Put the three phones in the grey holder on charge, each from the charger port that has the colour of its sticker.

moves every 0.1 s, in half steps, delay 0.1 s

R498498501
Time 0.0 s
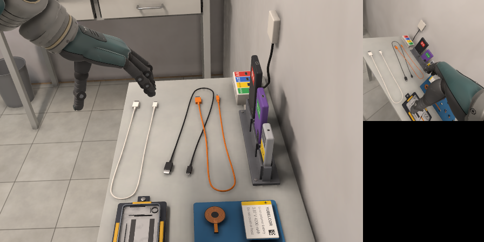C539 R461591382499600500592501539096t515488623i521606624m504606625r487607622l472604602e398528301

R498500499
R500502494500504500500
R505504483502508501500
R508508469504514501500
R512516458506520502500
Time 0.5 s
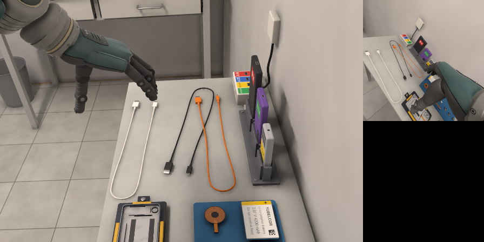C539 R462592378499600501594501534096t515488623i521606624m504606625r487607622l472604602e397532298

R513524452509524505500e489560466
R513534452509526507500e494576463
R513544454511526507500e494584467
R513556462510526509500e498592470
R509566475511526511500e511600484
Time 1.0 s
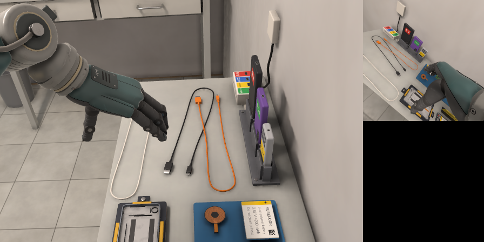C539 R466603365494599512599505511096t515488623i521606624m504606625r487607622l472604602e395551290

R505574495511524513500e521606493
R503576518508520515500e531606507
R503576540505516514500e544602520
R501574558503512513500e551596535
R499564579502506509500e559582549
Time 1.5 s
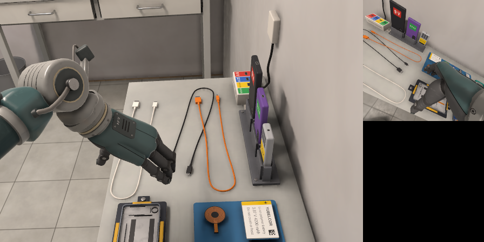C539 R467623372484596521598517495096t515488623i521606624m504606625r487607622l472604602e405580293

R495556592498502508500e566570562
R495540602493498502500e572554572
R492528606490496497500e572538578
R490516603489494493500e568524583
R490506597488492490500e563510582
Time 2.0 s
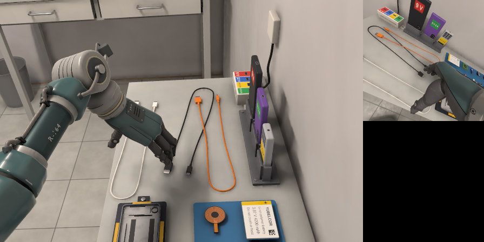C539 R466633398483597515598518495096t515488623i521606624m504606625r487607622l472604602e424594314

R490496589487492488500e558498582
R491490578487494486500e550492574
R490488566488494484500e540486565
R491488554490494485500e531484554
R493488542493496488500e522486539
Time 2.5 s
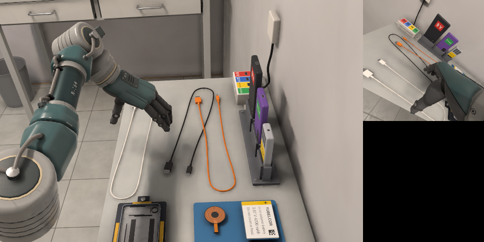C539 R465631417495600503600505500096t515488623i521606624m504606625r487607622l472604602e437591333

R494490528494498490500e515490529
R496492515e508492515
R496496507499498498500
hold
hold
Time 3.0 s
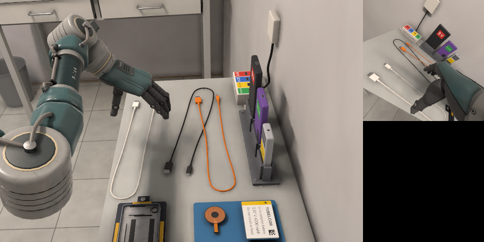C539 R465630421500600500600500501096t515488623i521606624m504606625r487607622l472604602e439589338

hold
hold
R495500503
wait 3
B502501499
B509506497
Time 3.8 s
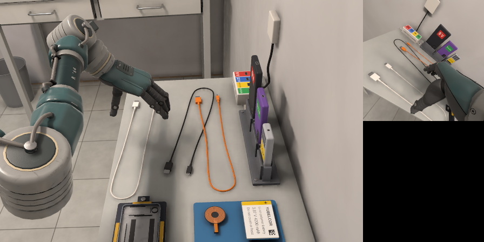C539 R464630421500600500600500501096t515488623i521606624m504606625r487607622l472604602e439590338

B519513495
B530520492
R500500506 B539526489
B545530487
B549532486
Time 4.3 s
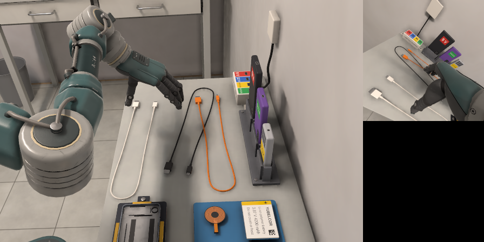C539 R476630434500600500600500498096t515488623i521606624m504606625r487607622l472604602e448590351

B550532485
B549531485
B545529486
B539525489
B530520491
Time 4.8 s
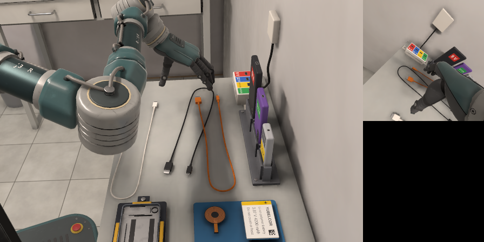C539 R495630451500600500600500493096t515488623i521606624m504606625r487607622l472604602e462590369

B521514494
B510507496
hold
hold
hold
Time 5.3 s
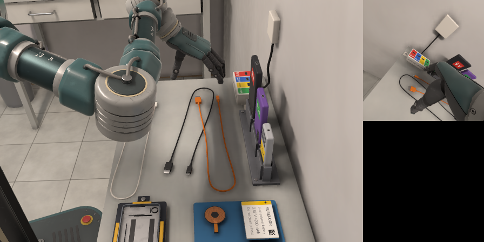C539 R499630454500600500600500492096t515488623i521606624m504606625r487607622l472604602e466589373

hold
hold
hold
hold
hold
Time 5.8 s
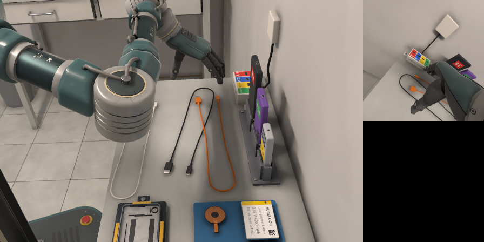C539 R499630454500600500600500492096t515488623i521606624m504606625r487607622l472604602e466590373

R495516503
R494534507
R493546509
R494548507
R495542505
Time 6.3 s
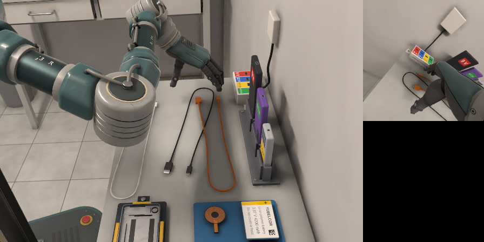C539 R498639455500600500600500492096t515488623i521606624m504606625r487607622l472604602e465594374

R497530503
R498514501
R498504501
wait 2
R498500501
R497504503
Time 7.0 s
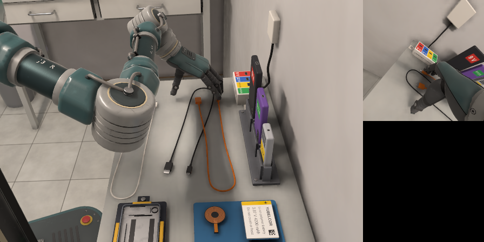C539 R498643455500600500600500492096t515488623i521606624m504606625r487607622l472604602e464596374

R497506503499500498500
R498506501
R498504501
hold
R498502501
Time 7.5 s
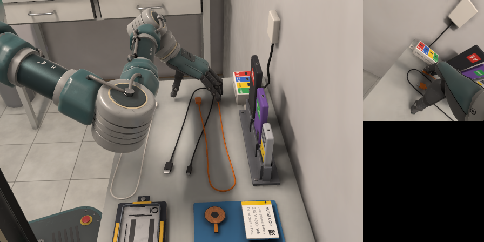C539 R498645456501600500600499492096t515488623i521606624m504606625r487607622l472604602e464597375

R498502501
R498504501
hold
R498498501
hold
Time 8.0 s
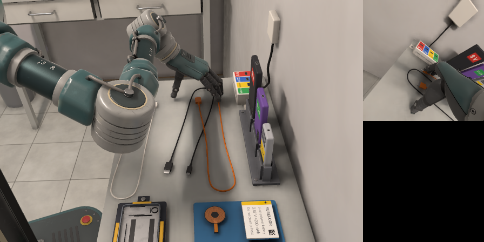C539 R498645456501600500600499492096t515488623i521606624m504607625r487607622l472604602e464597375

hold
hold
hold
hold
hold
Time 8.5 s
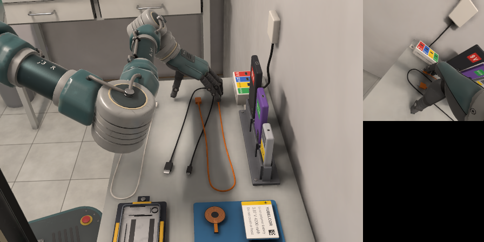C539 R498645456501600500600499492096t515488623i521606624m504607625r487607622l472604602e464597375

R498500499
R496502499
R496502499
R497502497
R498502491
R498502485m500498501
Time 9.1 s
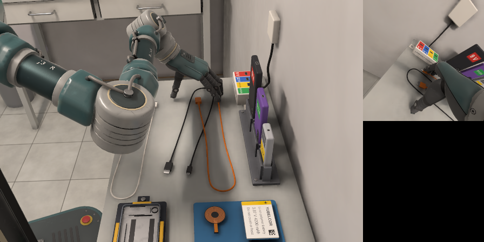C539 R498645455501600500600499492096t515488623i521606624m504607625r487607622l472604602e464597374

R496502476
R496500470
R496498470m500501500
R498498470
R498500470
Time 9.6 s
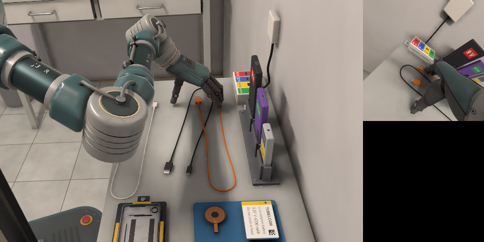C539 R498645448501600500600499492096t515488623i521606624m504606626r487607622l472604602e460596367

R497500472
R496498476
R497498481
R497498489
hold
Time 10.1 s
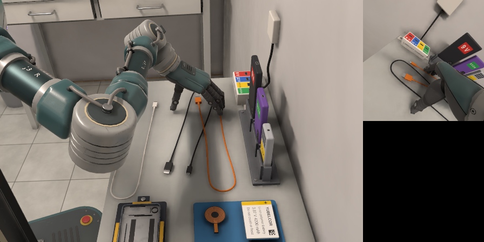C539 R498645441501600500600499492096t515488623i521606624m504607626r487607622l472604602e457594361

R498494499
R498490501
R498482501
R498478501
R498484501
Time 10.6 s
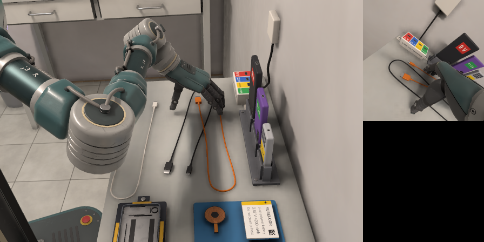C539 R498643441501600500600499492096t515488623i521606624m504607626r487607622l472604602e457593361

R498494501
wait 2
Rm500499500
Ri498500500m500483499r500492501l500499501
Ri496500500m500454486r500462496l502480507
Ri495500500m501443462r502437471l505448498
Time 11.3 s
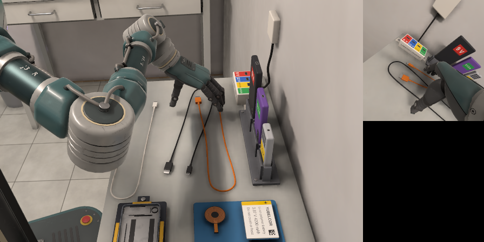C539 R498641441501600500600499492096t515488623i520606624m504596625r487602622l472603603e457593361

Ri496500500m502459454r502446450l507437471
Rm502481467r502472451l505457452
Rm501495487r501495472l502486460
Rm500498493l500500482
Rr500501497
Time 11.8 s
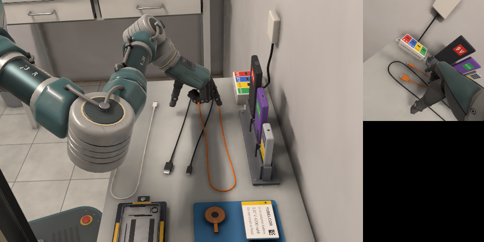C539 R498641441501600500600499492071t515488623i515605624m506543579r490540568l478539563e457593361

R499496502502498499500t500505501i500490501r500500498l501500498
R503490505507498498500t500511502i500484501
R507488506511496497500t500512501i500484497
R508490508516494496500t500511500i500489493
R510494509516494494500t500510494i500495492
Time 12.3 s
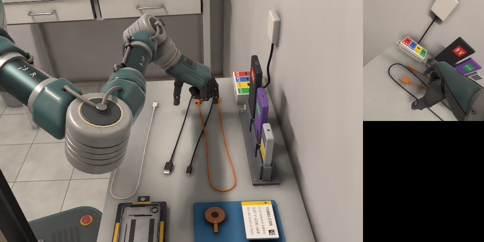C539 R499640442502600506600498494051t515499625i515588623m506543574r490540566l479539560e455592358

R512496510517494492500t500508493i500499498
R512500510516494494500t501514500i501488497m500500498r500500499l500501499e485492477
R512500510516494494500t500496503i500500499m501500500r501500500l500501500
R512502510516492494500t500498499r500500501
R510506509516492494500t500505496i500499500r500501500
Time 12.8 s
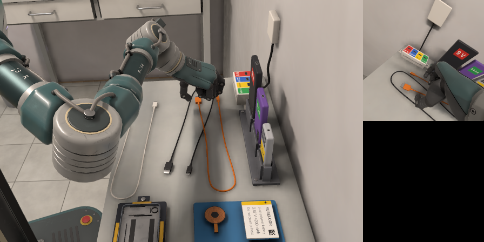C539 R503639445507598521600493499037t516509623i516580617m506543574r490540566l479540559e452592354

R508508508514494494500t501525492i502481496m500500497r500500498l500500498
R507510506512496495500t499501496i499500500m499500500r500500499l500499500
R503510503507498498500t500504499i500495498m499500499r500500499l500500499
Rt499485499i498514501m500500502r500500501l500500501
Rt499492498
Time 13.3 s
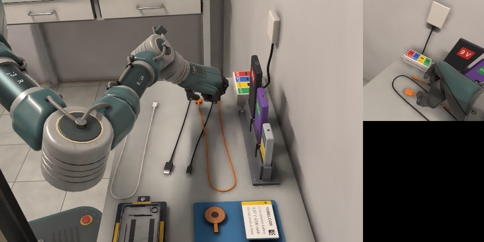C539 R505642446509595531599490503026t515518617i516575616m506543573r490540565l478539559e450593352

hold
Rt499497499
R497504503t500499500
R493514509
R493522509
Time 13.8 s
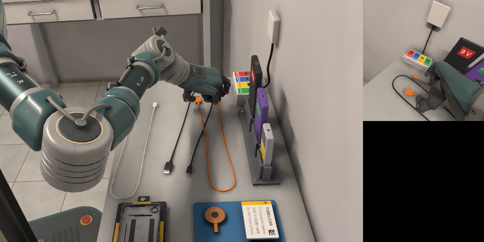C539 R505643447509595531599490503039t515509616i515584616m506543574r490540566l478539559e450594352

R496522505
R498516501
R498510501
R493506502
R488504505
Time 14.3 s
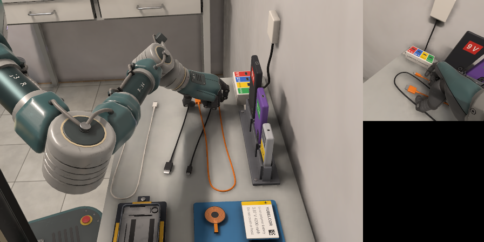C539 R505647448509595531599490503039t515510616i515584616m506543574r490540566l478539559e450596353

R482502505
R478500506t500499500
R477500508t500498500
R479500509
R483500508
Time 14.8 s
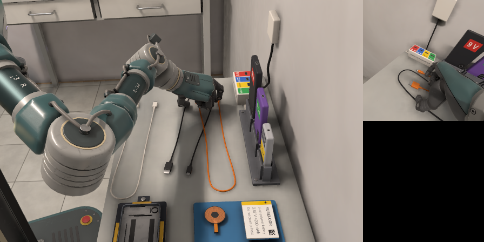C539 R500648449509595531599490503039t515510615i515584616m506543574r490540566l478539559e449597353

hold
R498496501
R503490503t499498500
R503488503
R501492502t500500501
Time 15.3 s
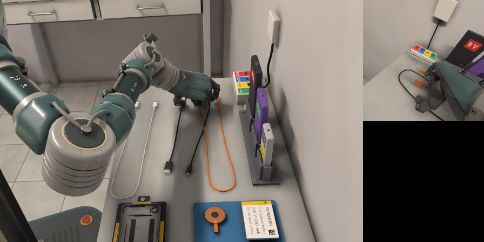C539 R500646450509595531599490503040t515509615i515584616m506543574r490540566l478539559e450596353

Rt500501500
hold
hold
R497496503501500502500t501506492i501494492
R496496505505500505500t502511491i502489491
R496498505505500505500t502511492i502489493
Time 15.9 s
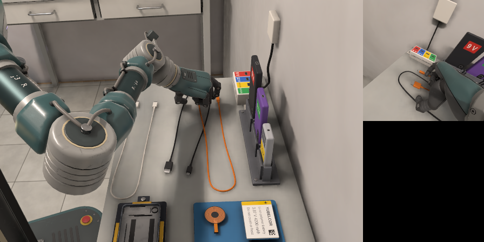C539 R500646450508594532600491503034t515513612i515580612m506543574r490540566l478539559e450596353

R496502507504500507500t501510497i501490498
R496502507504500507500t500504499i500495500
R498504508506500508500i500495500
R496504507506500508500
R496504507t501500500i500498500
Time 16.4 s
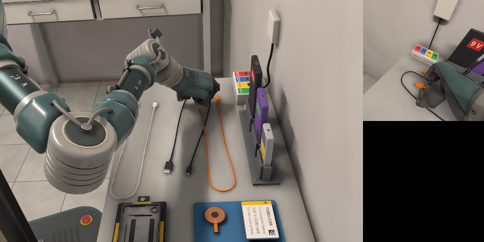C539 R499647452501593537600498502018t516523606i517568608m506543574r490540566l478539559e450596354

R496502505501500502500t501503500
hold
Rt500505499i501494498m500500499r500500499l501500499
Rt500501500i500499500m499500500r500500501l501500500
Rt500504499i501496499m500500499r500500499
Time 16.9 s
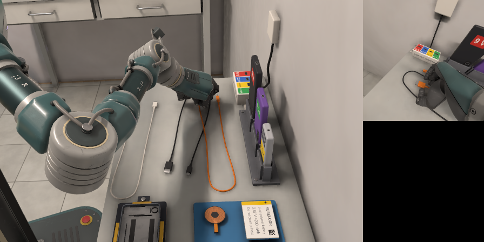C539 R499647452499593538600500502012t517527606i518564607m507543574r490540565l479539559e450596354

Rt500500501i500503501m500500501r500500501
hold
hold
R498500499t500499500i499501500
R500500500
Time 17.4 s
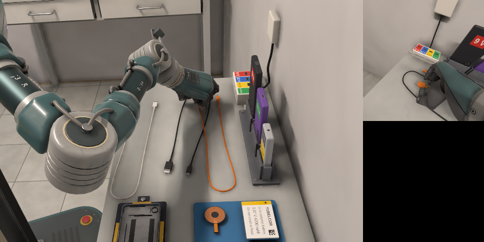C539 R499647452499593538600500502012t517527607i518567608m506543575r490540566l479539559e450596354

hold
R500498500
hold
R498502499
R498508501
